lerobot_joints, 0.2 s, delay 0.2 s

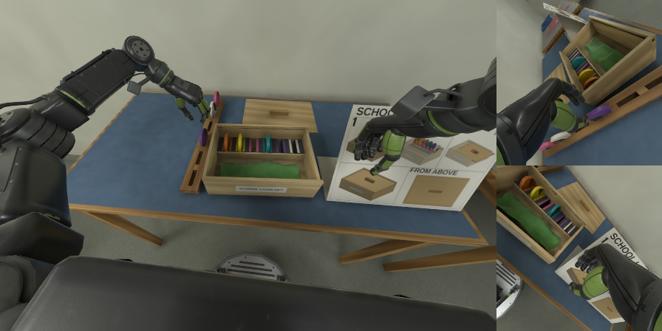R joints 98 69 -69 134 92 -94 53, 344 -231 227, -21 -6 -98, 95 20 -22, 34, tips 15 23 124, 21 71 125, 4 71 125, -13 72 122, -28 74 109. L joints 84 47 -74 69 115 -80 -70, 555 242 144, 9 -1 -100, -2 100 -1, 26, tips 15 -26 124, 24 -67 125, 6 -68 125, -10 -40 66, -21 -39 60. Torso joints 359. Base. Camera 95 8 518, 59 6 -81, 11 -99 0
{"right_j1.pos": 97.9, "right_j2.pos": 68.5, "right_j3.pos": -68.9, "right_j4.pos": 133.5, "right_j5.pos": 91.8, "right_j6.pos": -94.3, "right_j7.pos": 52.7, "right_grip.pos": 35, "right_thumb_x.pos": 15.2, "right_thumb_y.pos": 22.7, "right_thumb_z.pos": 124.3, "right_index_x.pos": 20.8, "right_index_y.pos": 70.9, "right_index_z.pos": 125.1, "right_middle_x.pos": 4.4, "right_middle_y.pos": 71.5, "right_middle_z.pos": 124.9, "right_ring_x.pos": -12.6, "right_ring_y.pos": 71.8, "right_ring_z.pos": 121.7, "right_little_x.pos": -28.0, "right_little_y.pos": 74.3, "right_little_z.pos": 109.2, "left_j1.pos": 83.7, "left_j2.pos": 46.6, "left_j3.pos": -74.1, "left_j4.pos": 69.4, "left_j5.pos": 114.7, "left_j6.pos": -79.8, "left_j7.pos": -69.5, "left_grip.pos": 27, "left_thumb_x.pos": 14.7, "left_thumb_y.pos": -26.5, "left_thumb_z.pos": 124.3, "left_index_x.pos": 23.7, "left_index_y.pos": -67.3, "left_index_z.pos": 124.9, "left_middle_x.pos": 6.0, "left_middle_y.pos": -67.6, "left_middle_z.pos": 125.2, "left_ring_x.pos": -9.8, "left_ring_y.pos": -40.0, "left_ring_z.pos": 65.8, "left_little_x.pos": -21.5, "left_little_y.pos": -38.8, "left_little_z.pos": 59.9, "t1.pos": 359.0, "forward.pos": 0.0, "left.pos": 0.0, "turn_left.pos": 0.0}

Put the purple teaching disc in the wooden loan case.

{"right_j1.pos": 97.9, "right_j2.pos": 68.5, "right_j3.pos": -68.9, "right_j4.pos": 133.5, "right_j5.pos": 91.8, "right_j6.pos": -94.3, "right_j7.pos": 52.7, "right_grip.pos": 35, "right_thumb_x.pos": 15.3, "right_thumb_y.pos": 22.3, "right_thumb_z.pos": 124.3, "right_index_x.pos": 20.9, "right_index_y.pos": 70.4, "right_index_z.pos": 125.2, "right_middle_x.pos": 4.3, "right_middle_y.pos": 71.3, "right_middle_z.pos": 124.8, "right_ring_x.pos": -12.6, "right_ring_y.pos": 72.2, "right_ring_z.pos": 121.8, "right_little_x.pos": -27.9, "right_little_y.pos": 74.2, "right_little_z.pos": 109.2, "left_j1.pos": 77.8, "left_j2.pos": 46.7, "left_j3.pos": -73.7, "left_j4.pos": 69.0, "left_j5.pos": 113.6, "left_j6.pos": -75.8, "left_j7.pos": -73.1, "left_grip.pos": 13, "left_thumb_x.pos": 16.3, "left_thumb_y.pos": -39.1, "left_thumb_z.pos": 121.9, "left_index_x.pos": 22.7, "left_index_y.pos": -62.2, "left_index_z.pos": 123.9, "left_middle_x.pos": 6.0, "left_middle_y.pos": -61.8, "left_middle_z.pos": 123.7, "left_ring_x.pos": -9.8, "left_ring_y.pos": -40.9, "left_ring_z.pos": 63.7, "left_little_x.pos": -20.6, "left_little_y.pos": -39.8, "left_little_z.pos": 57.2, "t1.pos": 359.0, "forward.pos": 0.0, "left.pos": -0.1, "turn_left.pos": 0.0}
